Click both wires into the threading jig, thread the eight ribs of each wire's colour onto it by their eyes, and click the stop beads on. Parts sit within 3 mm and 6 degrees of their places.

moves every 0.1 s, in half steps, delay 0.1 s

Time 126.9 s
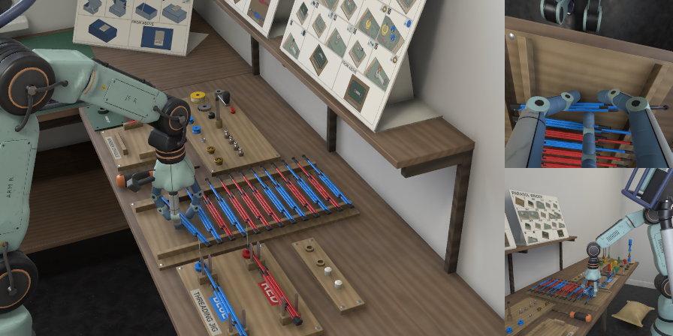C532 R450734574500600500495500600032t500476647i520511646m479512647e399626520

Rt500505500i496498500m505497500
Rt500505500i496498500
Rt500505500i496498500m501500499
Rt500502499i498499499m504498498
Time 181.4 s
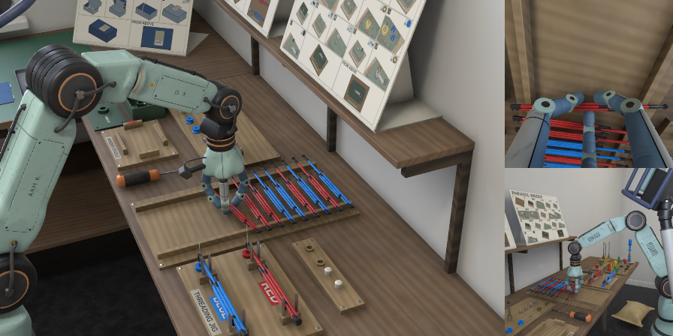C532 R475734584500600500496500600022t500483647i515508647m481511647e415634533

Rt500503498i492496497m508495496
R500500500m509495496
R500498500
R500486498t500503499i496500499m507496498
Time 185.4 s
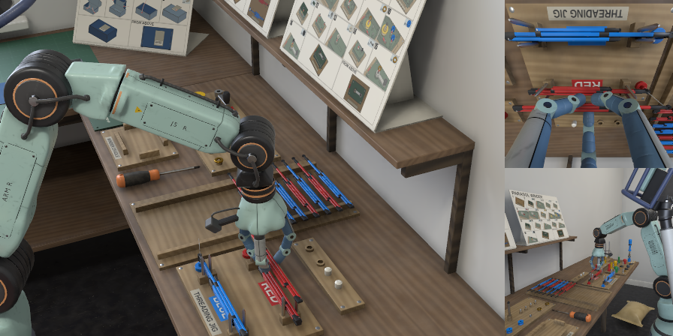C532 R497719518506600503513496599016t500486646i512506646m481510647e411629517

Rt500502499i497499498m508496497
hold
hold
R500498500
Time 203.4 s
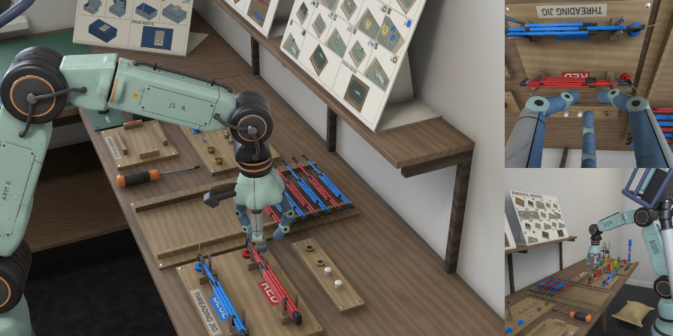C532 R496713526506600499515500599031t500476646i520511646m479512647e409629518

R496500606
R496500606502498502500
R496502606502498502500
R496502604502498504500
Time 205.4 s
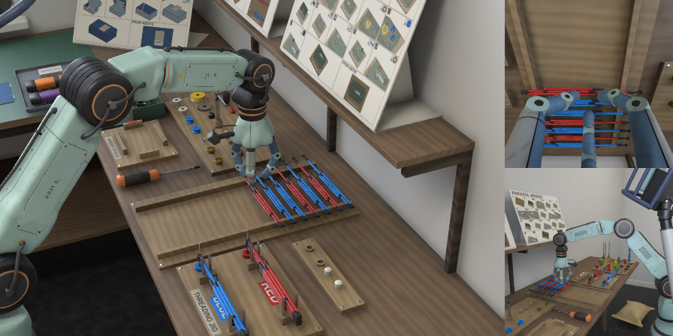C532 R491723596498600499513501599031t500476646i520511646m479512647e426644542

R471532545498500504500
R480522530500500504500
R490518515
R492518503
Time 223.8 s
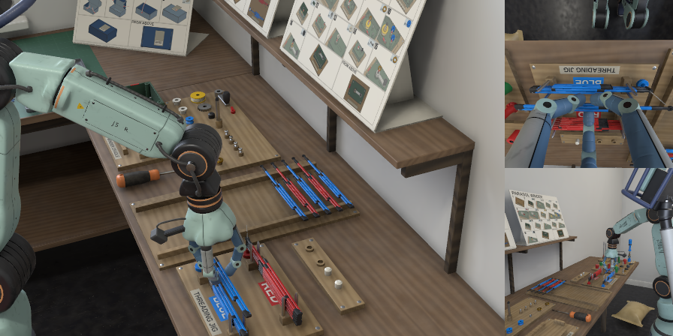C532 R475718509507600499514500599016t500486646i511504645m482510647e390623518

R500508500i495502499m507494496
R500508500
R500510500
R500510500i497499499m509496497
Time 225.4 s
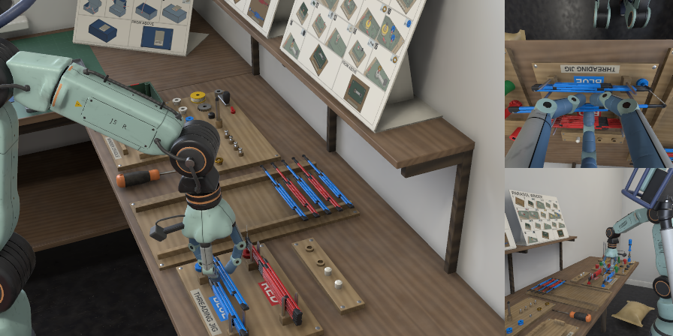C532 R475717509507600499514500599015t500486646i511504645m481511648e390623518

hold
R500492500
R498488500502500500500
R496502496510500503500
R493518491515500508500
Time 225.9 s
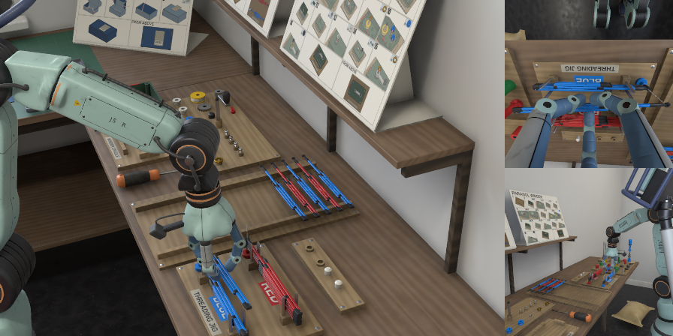C532 R475716509507600499514500599015t500486646i511503645m482511648e389623518

R495516493511500505500
R498508500
R500506502502500500500
R502508500
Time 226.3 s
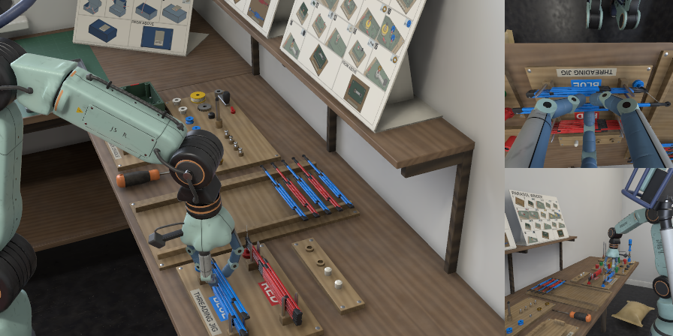C532 R474718508504600507514492599015t500486646i511503645m482511648e392624518

R500510498i496502499m508494496
R498510500
R500506500
hold
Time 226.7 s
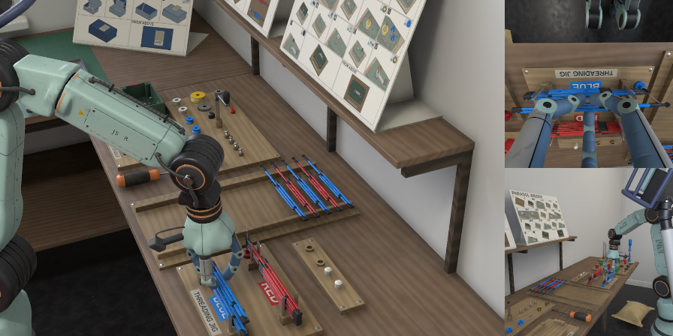C532 R474721508504600508514492599015t500486646i511504645m482511648e393624518

hold
hold
R500496500
R500490500
R500488500
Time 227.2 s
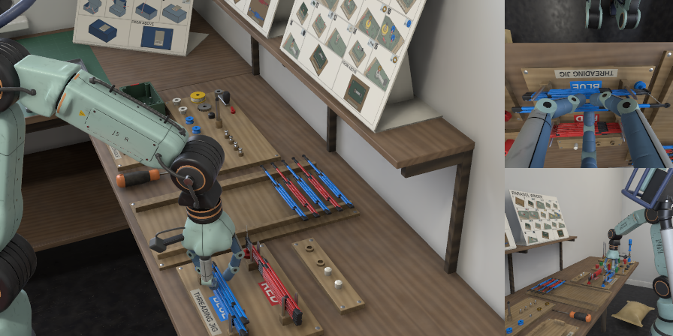C532 R474720508504600508514492599015t500486646i511504645m482511648e393624518

R500490500
R500494500
hold
hold
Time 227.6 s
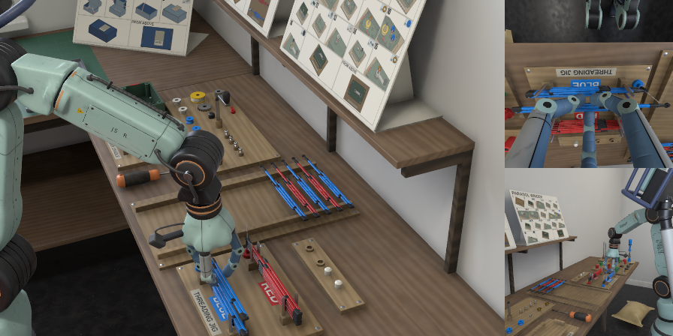C532 R474719508504600508514492599015t500486646i511504645m482511648e392624518

hold
R504496502496500498500
R507492505492500497500
R506492505
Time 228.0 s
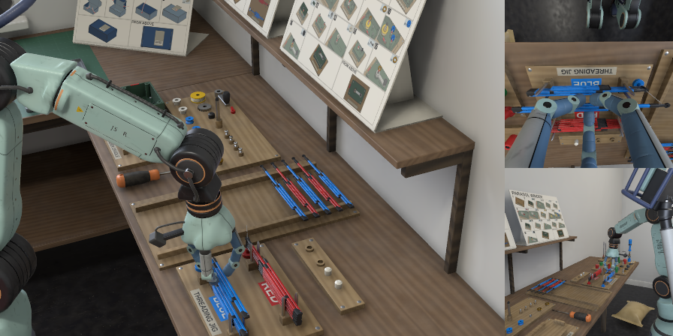C532 R474718508505600506514494599015t500486646i511504645m482511648e392624518

hold
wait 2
R500502500
R500504500
R500506500
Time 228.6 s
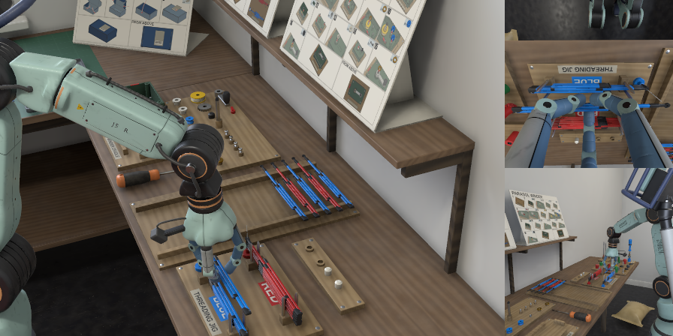C532 R475717509505600504514495599015t500486646i511504645m482511648e392624518

R500508500
R500508500
R500508500
R500510500
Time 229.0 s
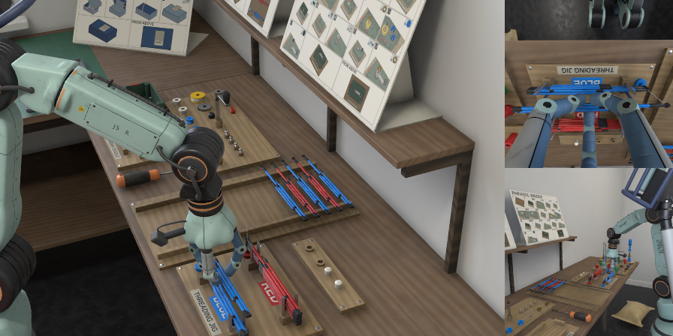C532 R475719509505600504514495599015t500486646i511504645m482511648e392624518

R500510500
R500506500
hold
hold
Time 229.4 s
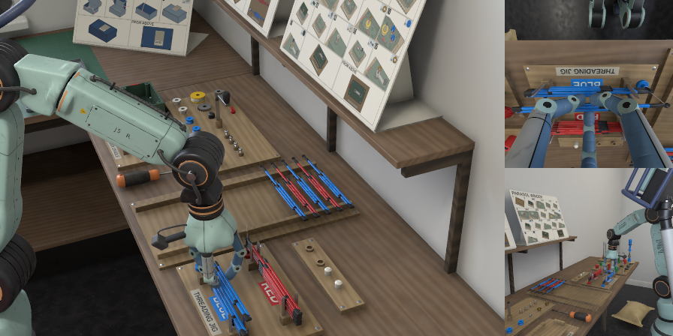C532 R475721509505600504514495599015t500486646i511504645m482511648e393624517

R496502498500504500500
R494504497500506500500
R496512498
R498522500
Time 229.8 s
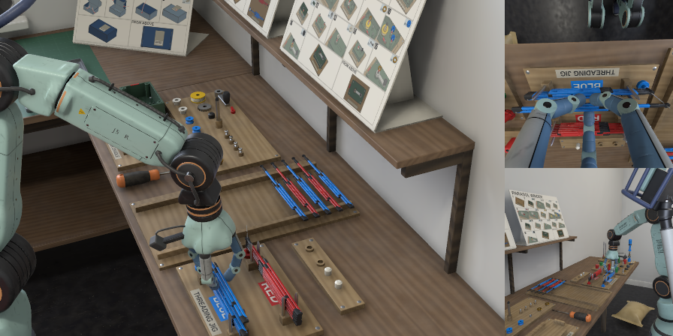C532 R474721508505600504517495598015t500486646i511504645m482511648e392624517

R500528500
R500526500
R500520500
R500514500
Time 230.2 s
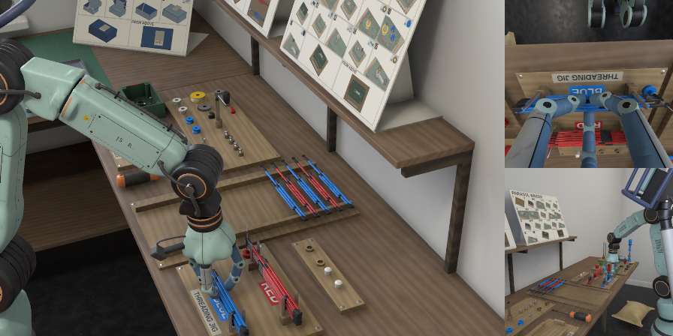C532 R474727508505600504517495598015t500486646i511504645m482511648e395624517

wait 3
Ri497501499m505496497
Rt500501500i499500500m502498500
Rt500499500i501501500m499500500
Rt500496500i503502500m498501500
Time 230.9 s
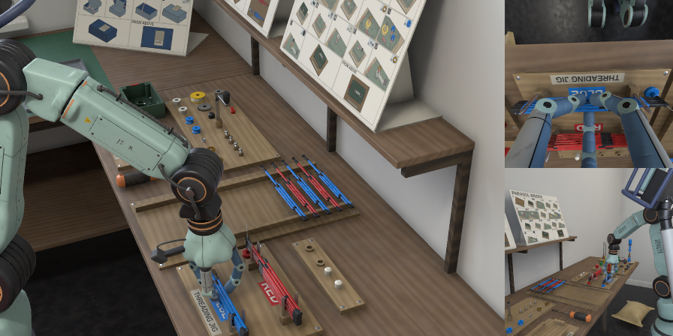C532 R474728508505600504517495598016t500486646i511504645m481511648e395624517

Rt500494500i505503500m496502499
Rt500481500i517512501m487508499
Rt500476501i522515502m482510499
Rm488507499
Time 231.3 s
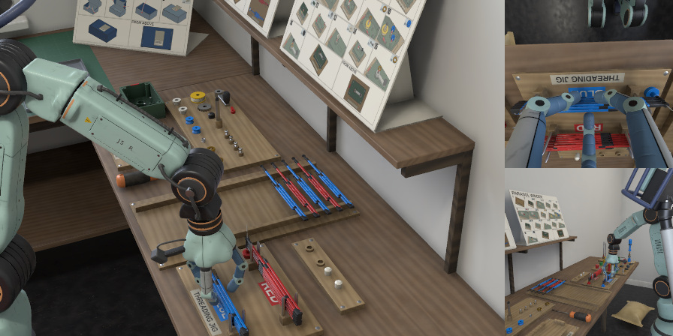C532 R474728508505600504517495598039t500473646i521510646m473516647e395624517

hold
Ri504503500
hold
Ri501501500
R500496500
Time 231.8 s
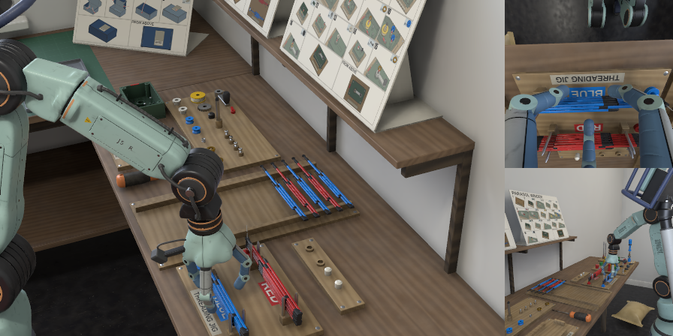C532 R474728508505600504517495598066t500459647i535520647m464521646e395624517

R500476500
R500454500
R505430507
R512420517500500498500
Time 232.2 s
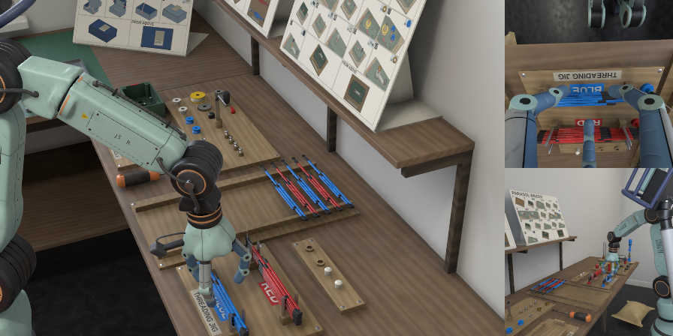C532 R474723508505600504517495598066t500459647i535520647m464521646e393624517

R529442546501500494500
R548472572503500488500
R559492585506498485500
R559498587508498483500
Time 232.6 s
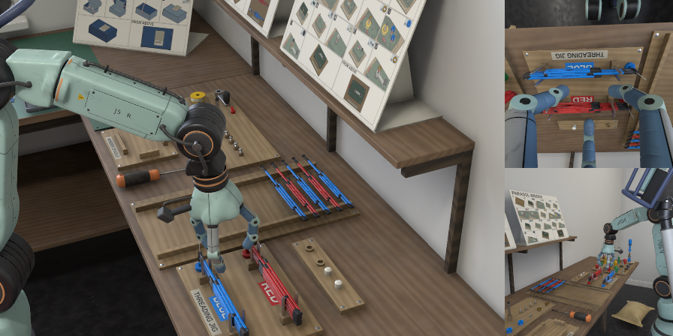C532 R478711515509600504517494598066t500459647i535520647m464521646e391623517

R557502585508498485500
R559502587508498483500
R559502585508498483500
R559500585508500483500
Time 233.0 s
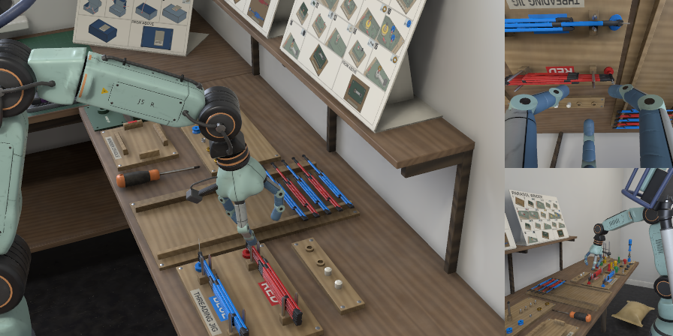C532 R493710536521597509514488598066t500459647i535520647m464521646e398625517

R559502585508500483500
R559502587508498483500
R557502587506498483500
R558504589506498483500
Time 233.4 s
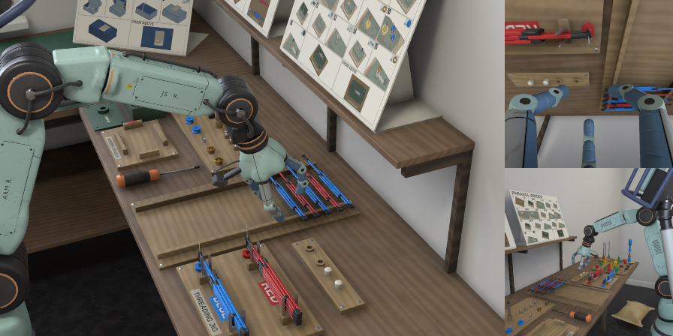C532 R504710552531594513512482598066t500459647i535520647m464521646e406628520

R559504587508498483500
R559502587508498483500
R557502587508498483500
R557504587506498483500
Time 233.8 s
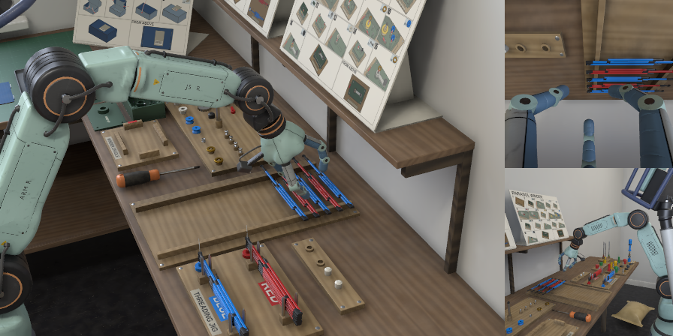C532 R519710574543588518508476597066t500459647i535520647m464521646e416633527

R557508585506498483500
R557514585506498485500
R551528584505500489500
R545544582
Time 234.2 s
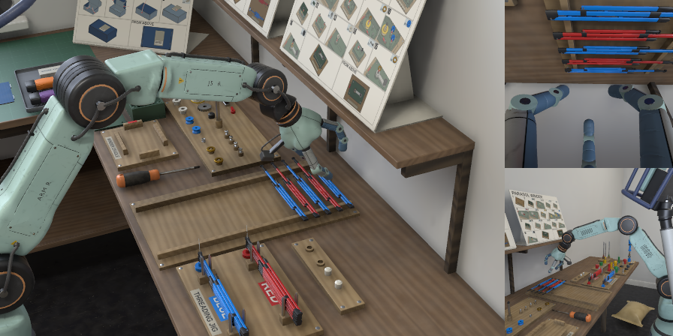C532 R531711593552582521505472596066t500459647i535520647m464521646e426642535

R535556564
R525564545
R513554524
R505540511
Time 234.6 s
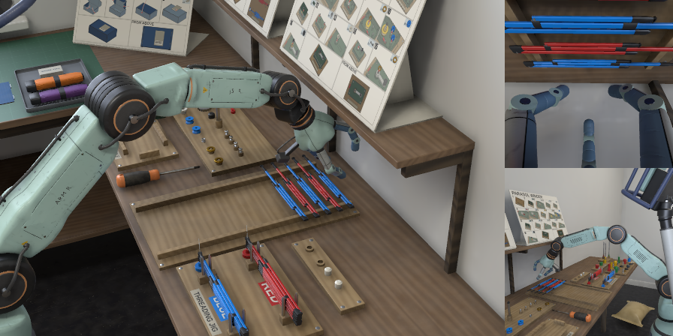C532 R539723607554581522504471596066t500459647i535520647m464521646e435654545

R500530502
R500522500
R494512497
R489504495
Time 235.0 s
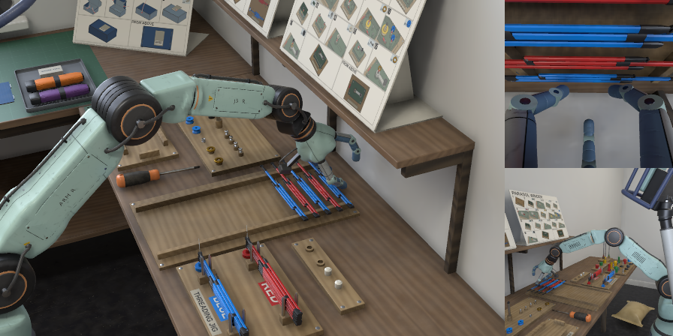C532 R540729608555581522504471596066t500459647i535520647m464521646e437656546

R481500492
R475500489
R465500486
R454500481
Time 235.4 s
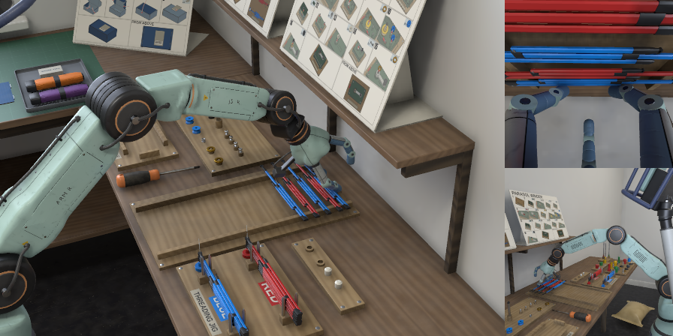C532 R536730607555581522504471595066t500459647i535521647m464521646e434653545

R446500478
R442500477500498502500
R440500477
R440500475
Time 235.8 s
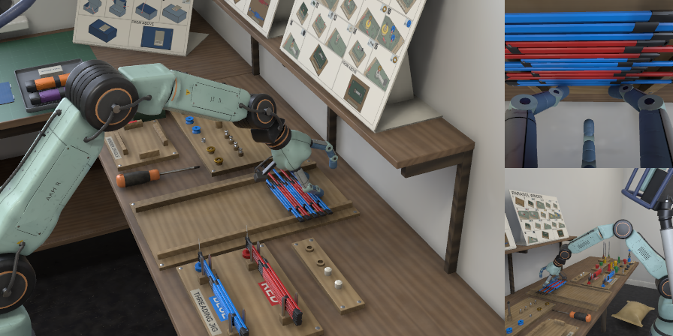C532 R526730603555580523504470595066t500459647i535521647m464521646e427644540

R444500478
R450500480
R459500485
R471500489
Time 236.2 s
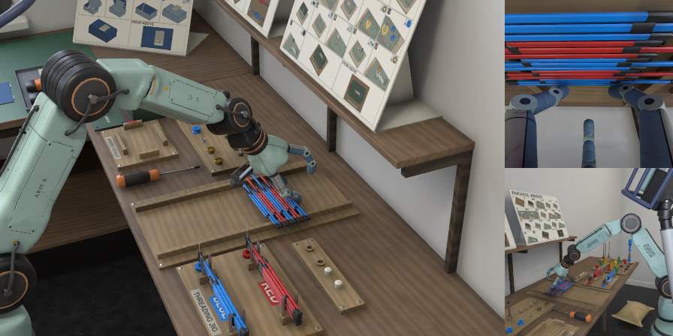C532 R514730597555581523503470595066t500459647i535521647m464521646e419637535

R485502494
hold
hold
hold
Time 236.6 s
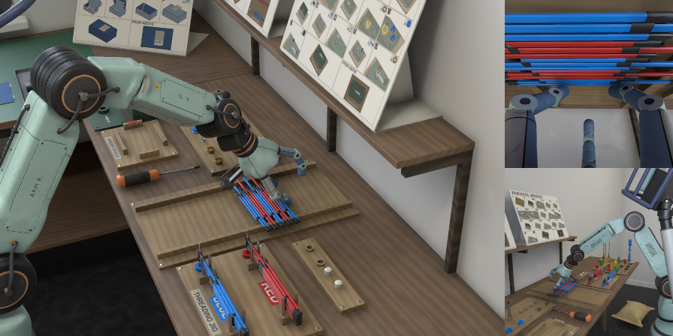C532 R509730595554581523504471596066t500459647i535521647m464521646e417635534

Ri501500500
hold
R500498500t500506500i495497500m505497500
R502492500t500512500i490494500m510494500
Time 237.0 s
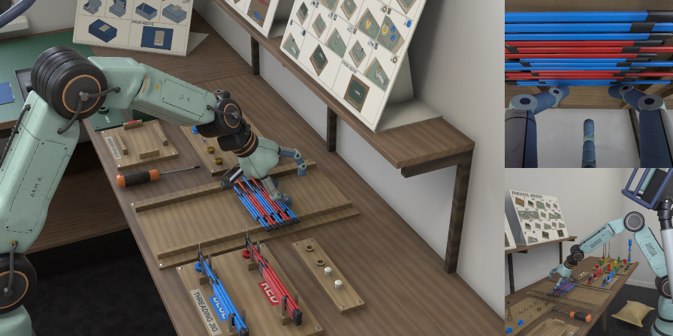C532 R509730595554581523504471596066t500459647i535521647m464521646e417635534

R502482500500502502500t500512500i490494500m510494500
R502466498495502511500t500511500i490494500m510494500
R494454497489500523500t500505500i495497500m504498500
R473458493486500531500t500504500i496497500m504498500
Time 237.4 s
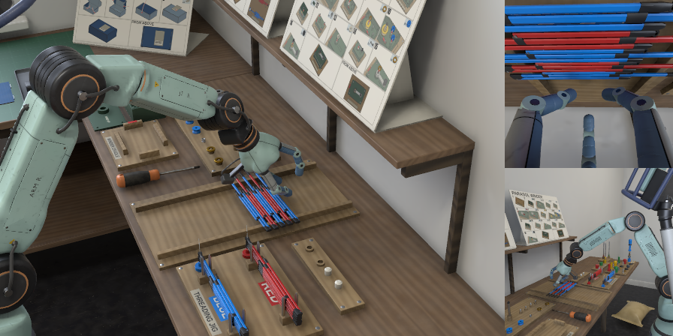C532 R509726595552583521506472596042t500472647i525515647m474515646e417635533

R449468486486500533500t500502499i497498499m502499499
R436482483488500531500t500505498i494496497m506496498
R434496480488500531500t500502499i498499499m501499499
R438504481486500533500t500504499i495497499m504498499
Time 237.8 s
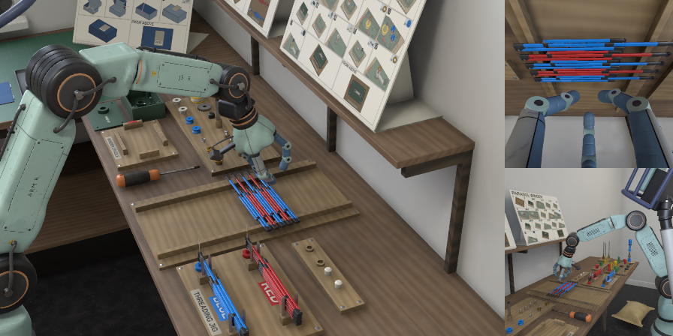C532 R499719592531594513510483598031t500477646i520511646m479512646e415634532

R448504482486500533500
R463504488486500533500i497498499
R477504491487500529500t500496502i504503502m498501502
R489502495492500519500i505503502
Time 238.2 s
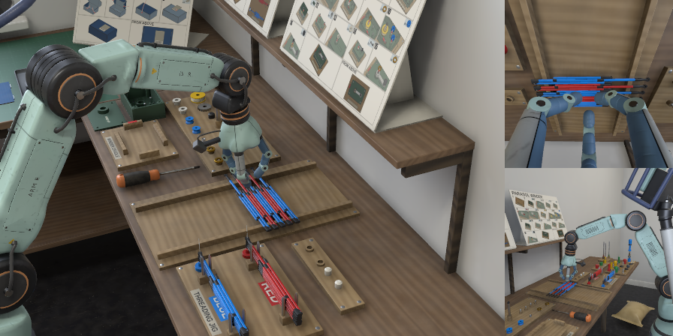C532 R487719589512599505512493599023t500480645i516509645m482511645e416635534

hold
Rt500499500
hold
hold
hold
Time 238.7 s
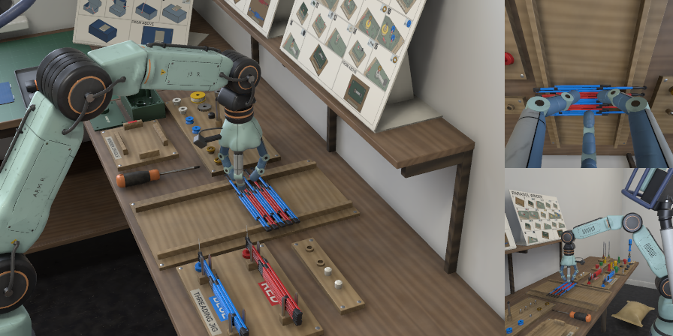C532 R485720588500600501512499599031t500476647i520512647m480512647e419637535

R488514519498500502500
R476528537498498504500
R468536549498498504500
R464538550498500504500
